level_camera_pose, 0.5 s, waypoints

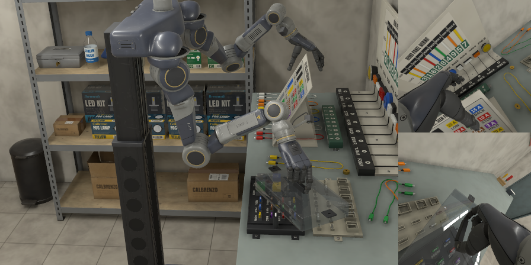R 265 890 1460, 1 100 0, 40 0 -92, 36, tips 15 12 124, 15 81 125, 6 45 63, -10 42 56, -22 42 51. L 373 712 2029, 0 100 0, -99 0 13, 96, tips 15 12 123, 21 -106 124, 4 -106 125, -13 -107 122, -28 -104 102. Base. Camera 1035, -2 43 90, 100 5 0
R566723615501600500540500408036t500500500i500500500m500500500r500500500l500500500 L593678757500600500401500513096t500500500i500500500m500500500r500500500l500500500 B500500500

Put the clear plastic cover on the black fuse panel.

R556723635500600500506500400020t502524496i502476496r500501500
